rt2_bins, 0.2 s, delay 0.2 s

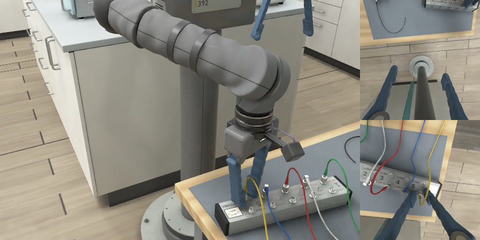R 676 -266 55, 0 0 -100, 29 -96 0, 20. L 416 2 262, 0 0 -100, -24 -97 0, 124. Camera 1103 -607 546, -77 37 -52, 43 90 -1

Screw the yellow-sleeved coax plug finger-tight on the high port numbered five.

0 128 128 129 128 128 133 254 128 128 128 128 128 128 0
